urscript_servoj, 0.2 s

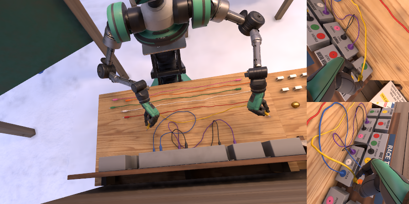R joints 31 36 -38 121 14 -69 -34, 539 -136 171, 68 -44 -59, 44 88 -14, 2, tips 16 35 124, 17 58 125, 6 45 63, -10 43 56, -22 41 51. L joints 16 63 -10 106 44 -59 -64, 548 454 166, 52 67 -52, -49 74 46, 2, tips 15 -35 124, 16 -59 125, 7 -45 63, -10 -43 56, -22 -42 51. Torso joints 291. Base. Camera 750 26 1021, -37 -14 -92, 8 98 -18
servoj([0.5475, 0.6302, -0.6673, 2.1088, 0.2468, -1.1985, -0.5873]) # right
rq_move(250) # right
set_thumb([0.016, 0.035, 0.124]) # right
set_index([0.017, 0.058, 0.125]) # right
set_middle([0.006, 0.045, 0.063]) # right
set_ring([-0.010, 0.043, 0.056]) # right
set_little([-0.022, 0.041, 0.051]) # right
servoj([0.2847, 1.1023, -0.1735, 1.8461, 0.7598, -1.0272, -1.1147]) # left
rq_move(250) # left
set_thumb([0.015, -0.035, 0.124]) # left
set_index([0.016, -0.059, 0.125]) # left
set_middle([0.007, -0.045, 0.063]) # left
set_ring([-0.010, -0.043, 0.056]) # left
set_little([-0.022, -0.042, 0.051]) # left
set_torso([0.291])
set_base([0.000, 0.000, 0.0000])

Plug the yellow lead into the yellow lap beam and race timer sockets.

servoj([0.6289, 0.5753, -0.7312, 2.0447, 0.3625, -1.1494, -0.7134]) # right
rq_move(255) # right
set_thumb([0.017, 0.052, 0.118]) # right
set_index([0.019, 0.043, 0.119]) # right
set_middle([0.006, 0.045, 0.064]) # right
set_little([-0.022, 0.041, 0.052]) # right
servoj([0.3654, 1.1147, -0.2262, 1.7419, 0.9283, -0.9759, -1.3844]) # left
rq_move(255) # left
set_thumb([0.016, -0.049, 0.120]) # left
set_index([0.018, -0.045, 0.121]) # left
set_ring([-0.011, -0.042, 0.057]) # left
set_little([-0.021, -0.041, 0.052]) # left
set_base([0.000, 0.000, 0.0003])
